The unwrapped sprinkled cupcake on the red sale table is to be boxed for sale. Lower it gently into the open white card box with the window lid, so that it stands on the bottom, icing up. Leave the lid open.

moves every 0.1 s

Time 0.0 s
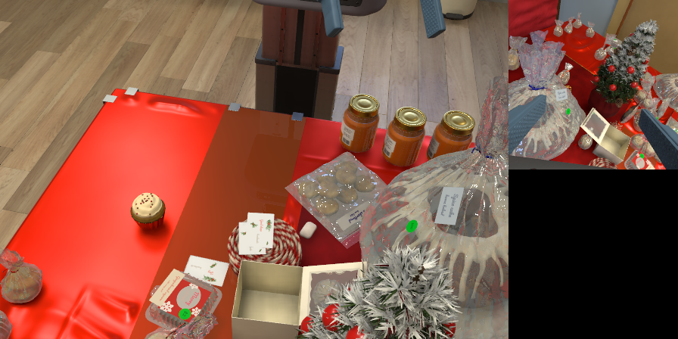C546 R542580385512557419405483474128e524500507

hold
R499501500
R496502498501501501500
R491506495502502502500
R485510492503502503500
R478514490504503504500
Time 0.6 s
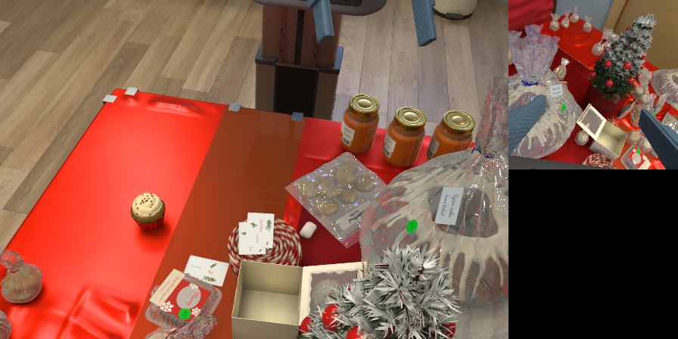C546 R539583383509559420405482476128e525499504

R472518489505504505500
R465522488507505505500
R459527488508506505500
R454531489509506506500
R449535492510506506500
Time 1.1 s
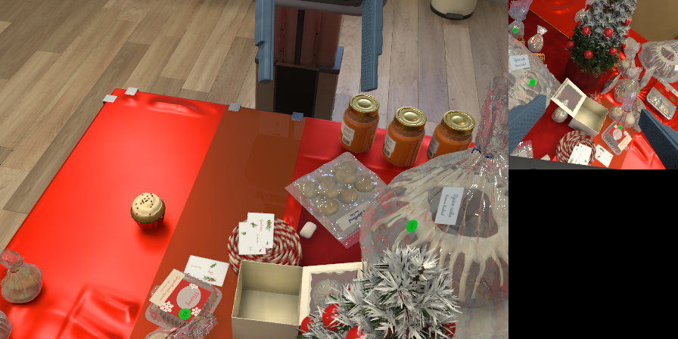C546 R520596377496570429405476481128e526499487

R445538495511506505500
R442541499511506504500
R441544504512506503500
R441546510512506502500
R442546514511505501500
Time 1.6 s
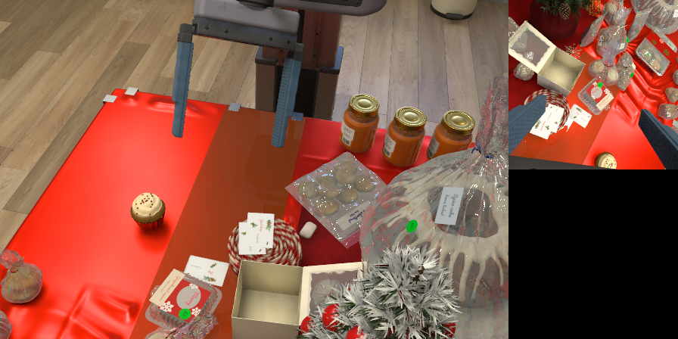C546 R491618377484583447405473486128e518504466

R446546518511505500500
R450546521510504499500
R456544523509504499500
R462542525508504498500
R468537524507503498500
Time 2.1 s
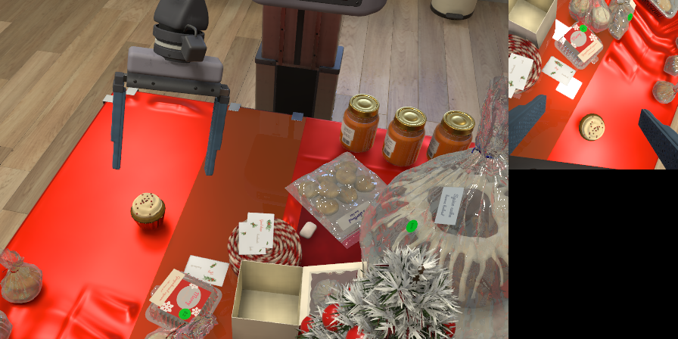C546 R467642388483592464403478488128e502515452

R474532522506502498500
R480527519505502499500
R485521516504502499500
R490514511
R495509507501501499500
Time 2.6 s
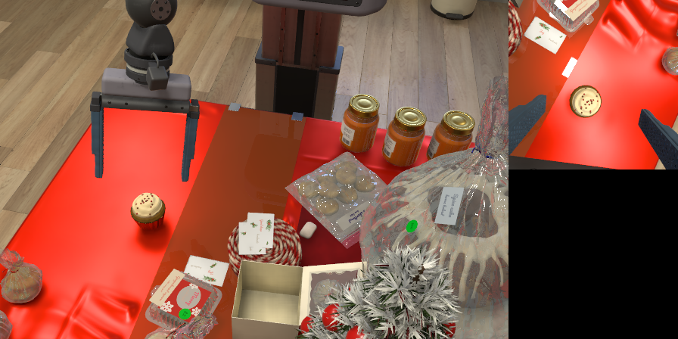C546 R457655397486595472402482489128e492523449

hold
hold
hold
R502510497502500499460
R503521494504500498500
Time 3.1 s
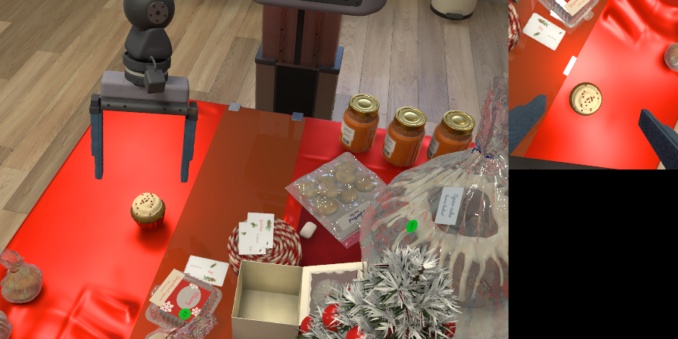C546 R457658397486595473402483490121e491525448

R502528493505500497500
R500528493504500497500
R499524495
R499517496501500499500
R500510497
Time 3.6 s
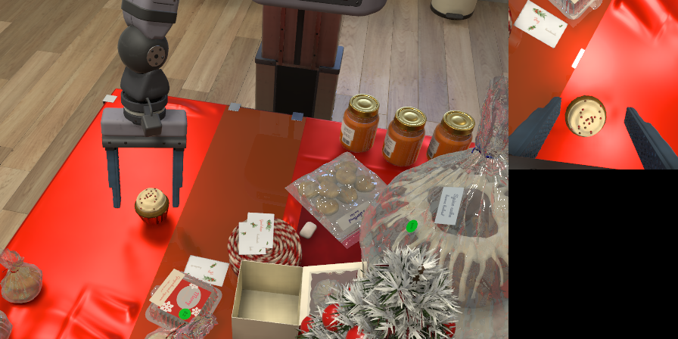C546 R457671394491597480401488489088e487537440

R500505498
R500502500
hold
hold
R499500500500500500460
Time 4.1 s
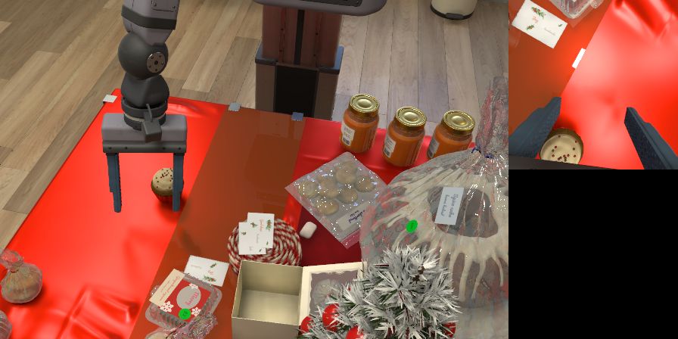C546 R457672394491597480401488489088e487538440

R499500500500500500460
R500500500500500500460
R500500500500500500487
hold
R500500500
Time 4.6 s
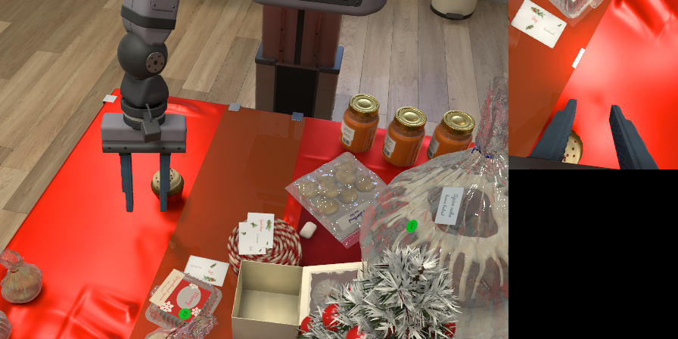C546 R456672394491597480401488489046e487538440

hold
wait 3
R501493501500498500506
R502486504501495500540
R506481514501492500536
R510480524502491500500
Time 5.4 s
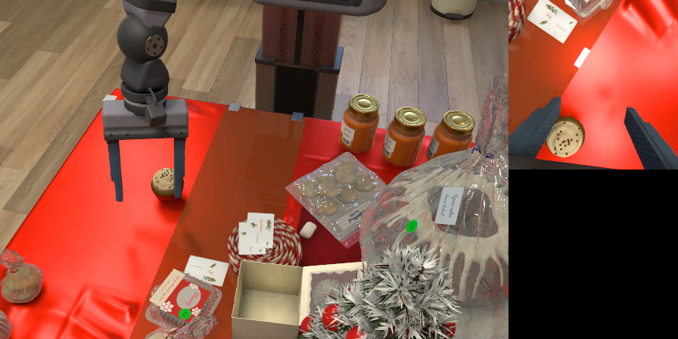C546 R458666398492598480403488480088e488533443

R513484531502490500500
R515491534502489500500
R513497530502491500500
R509499522502493500500
R505500512
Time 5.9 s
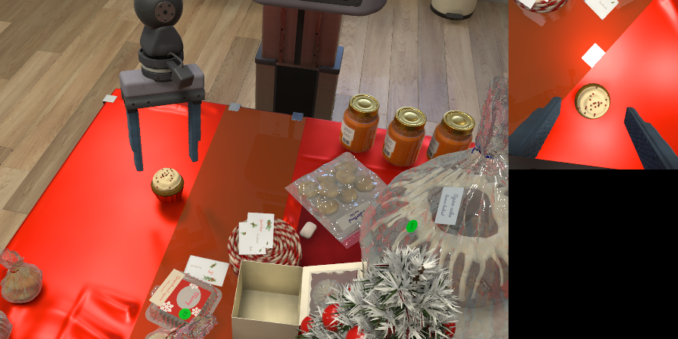C546 R465662413495598482407489465088e490524450

hold
hold
hold
R499504496
R498509492
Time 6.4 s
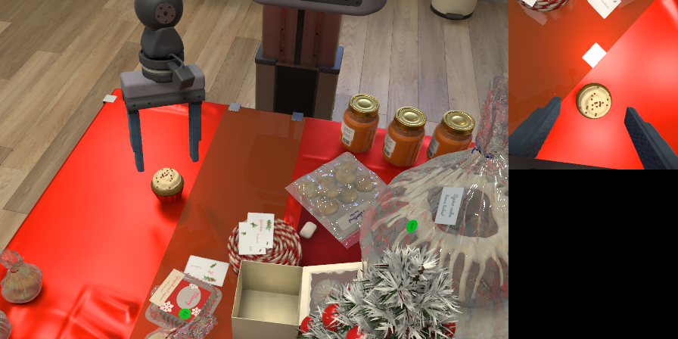C546 R465663412495598482407489465088e490524450

R498516492
R498518494
R499516497
R500512498
R500508498
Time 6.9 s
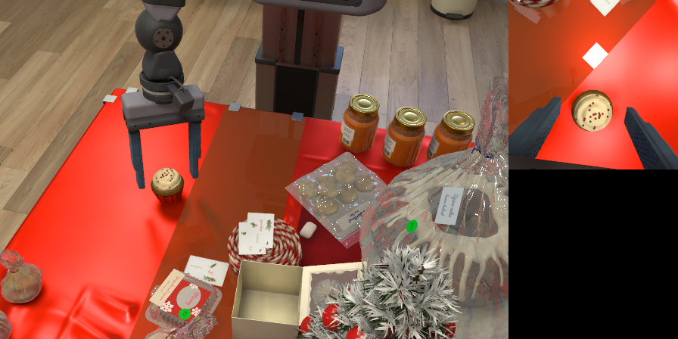C546 R464671410495598482407489465088e487531445

R499504498
hold
R500501500
hold
R500500500500500500460
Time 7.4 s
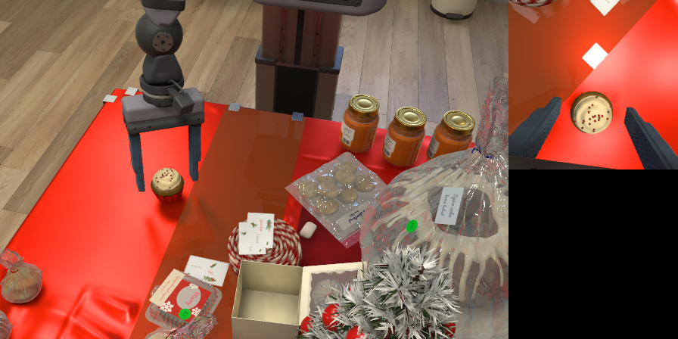C546 R464672409495598482407489465088e487532444

R500499500500500500460
R500500500500500500460
R500500500500500500487
hold
hold
hold
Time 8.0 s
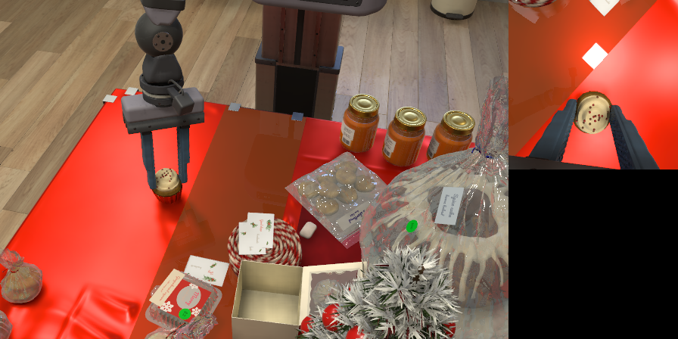C546 R464672409495598482407489465047e487532444

hold
R500491500
R502481498
R506470492500499500500
R511463485500498500500
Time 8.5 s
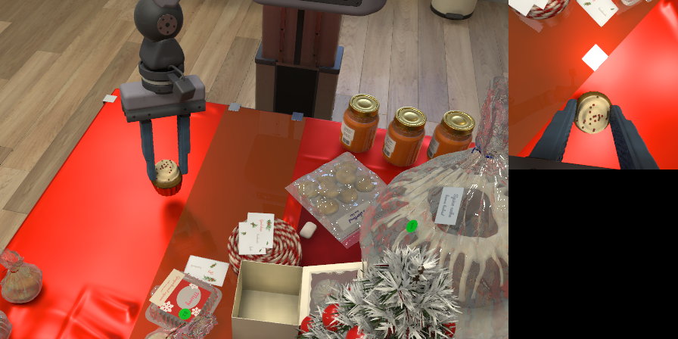C546 R466662407495598482408489464047e490527447

R518461477500497500500
R523465471500497499500
R526472465500496499500
R529478461500496500500
R530483459500495500500
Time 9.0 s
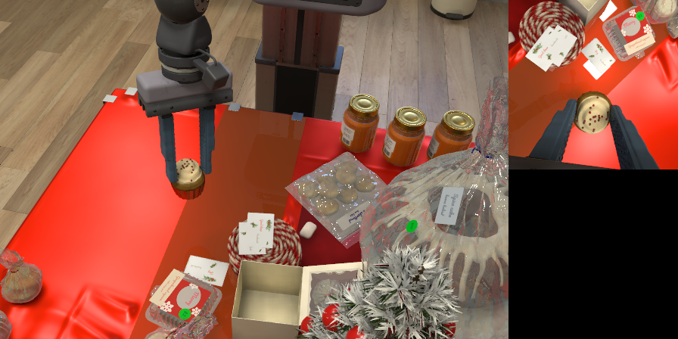C546 R479647389496598482410489457047e503519447

R531487458500495500500
R532491458500495499500
R532494457500495499500
R532497457500496500500
R532500458499497500500
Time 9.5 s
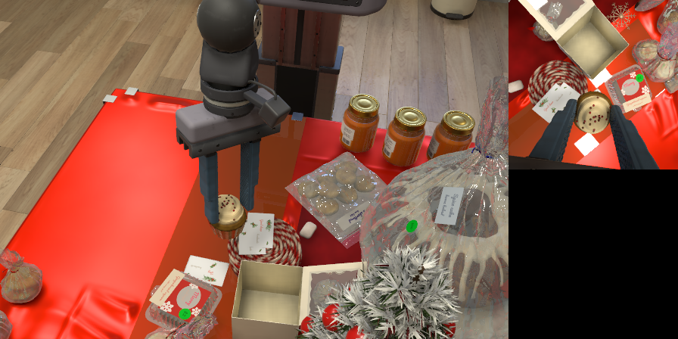C546 R496643366498598483414489450047e511525438

R531503460499497500500
R528505463
R522506470499499499500
R515507479499499499500
R508504489
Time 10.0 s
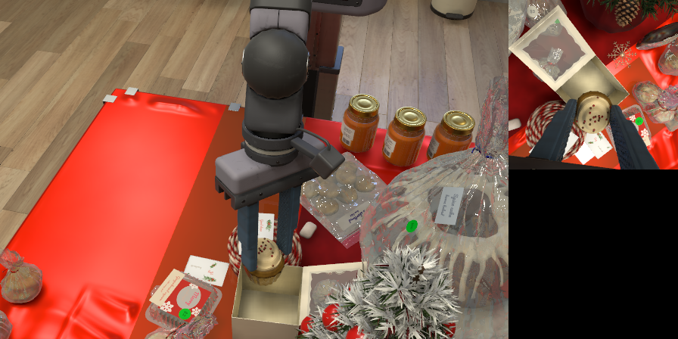C546 R508646350499598482415490448047e517537428

hold
hold
hold
hold
hold
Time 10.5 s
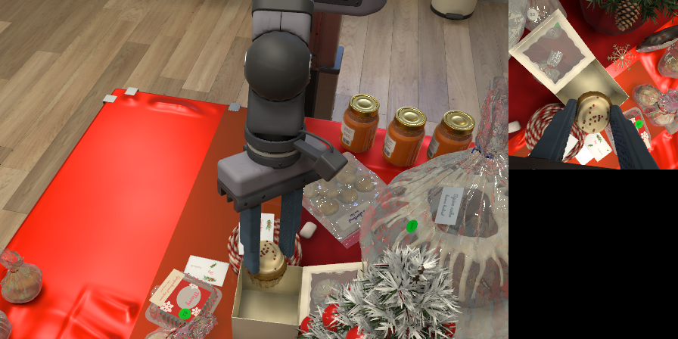C546 R508646350499598482415489448047e518538428

hold
R500504494
R501510488
R501517489500501500500
R501520494
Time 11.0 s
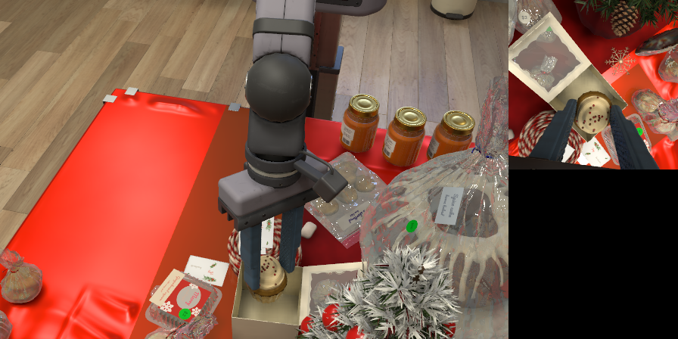C546 R508651346499598482415490448047e518543425

R500522498500501500500
R500522500
R500522500
R500521499
R500519500
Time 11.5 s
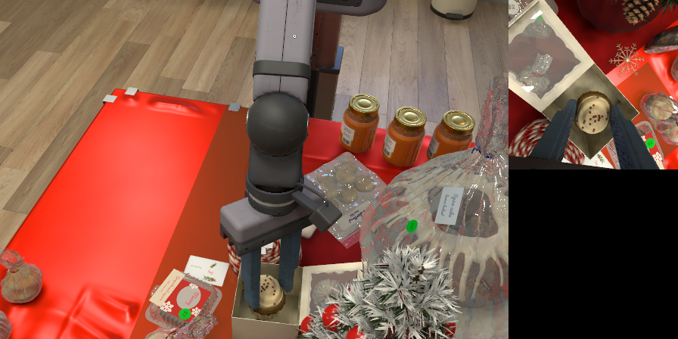C546 R508663346499598482415490449047e518551422

R500517500
R500513499
R500512500
R499510499
R499508498
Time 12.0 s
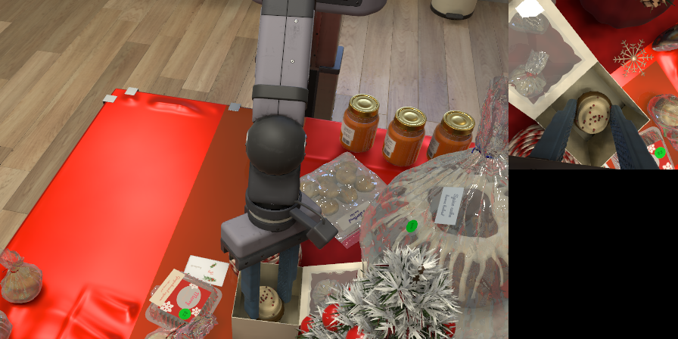C546 R508670345499598482415490449047e517557420

R499506498
R500506500
R500503499
hold
hold
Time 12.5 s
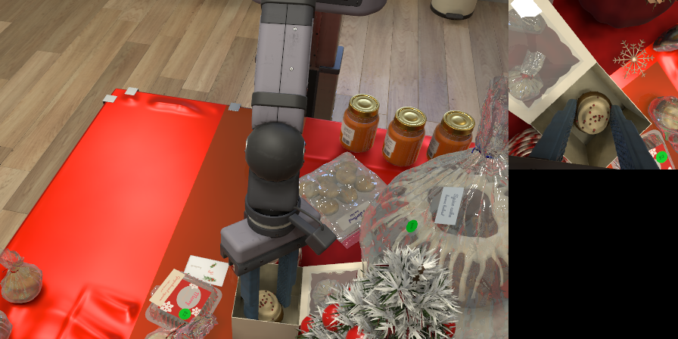C546 R508672345499598482415490449047e517559420

hold
R500501500500500500511
hold
hold
hold
R500498501500500500504
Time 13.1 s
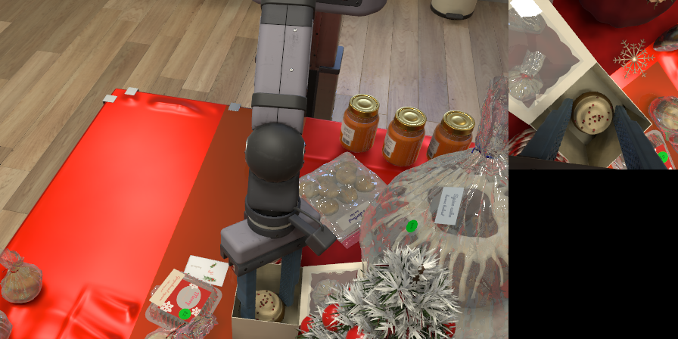C546 R508672345499598482415490449058e517559420

R500495501
R501490501
R501486502
R501480503
R500473503
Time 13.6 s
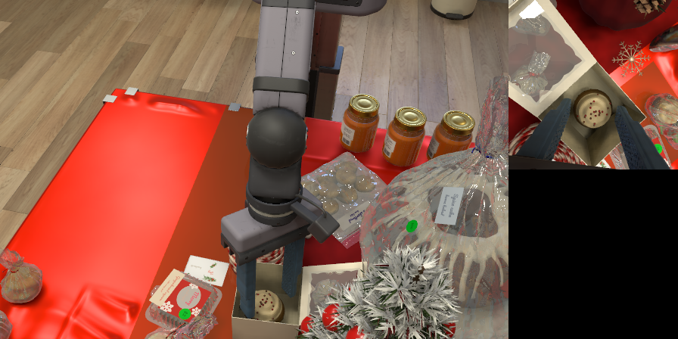C546 R508666345499598482415489449062e517553421

R500466502497500501500
R500460502491500501500
R501456502486500501539
R500455504483500502500
R500459504484500502500
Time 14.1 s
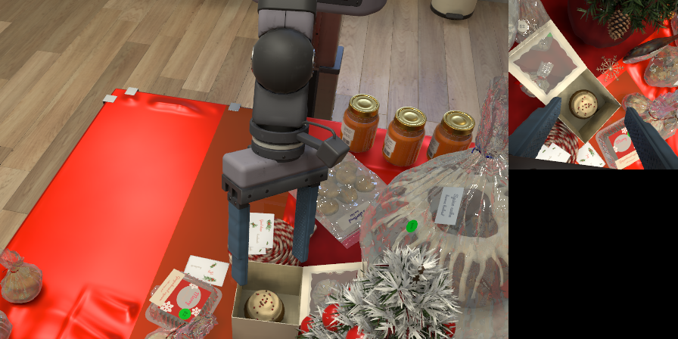C546 R508644347496593463415478452101e519531432

R501467505487499501500
R501478504491499501500
R500490502
hold
hold
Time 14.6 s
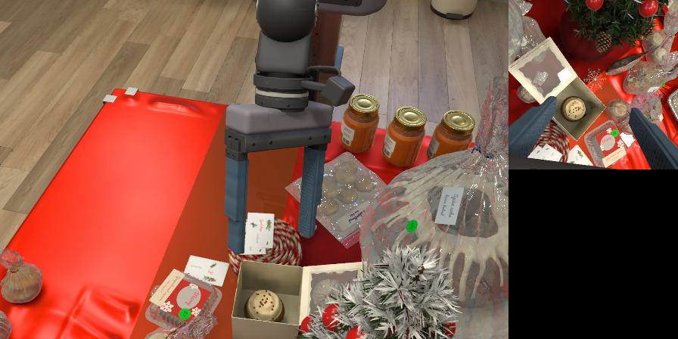C546 R509634348495587450416469455101e520521440

hold
hold
hold
hold
hold
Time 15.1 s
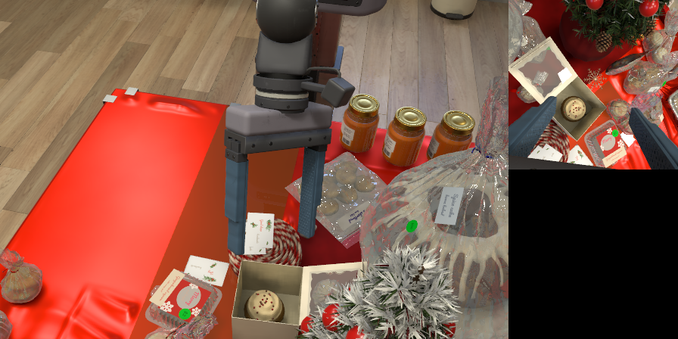C546 R509634348495587450416470455101e520521439

hold
hold
hold
hold
hold
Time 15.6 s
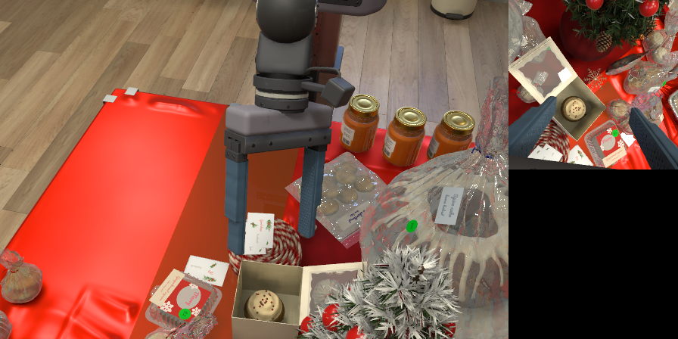C546 R509634348495587450416470455101e520521439

done
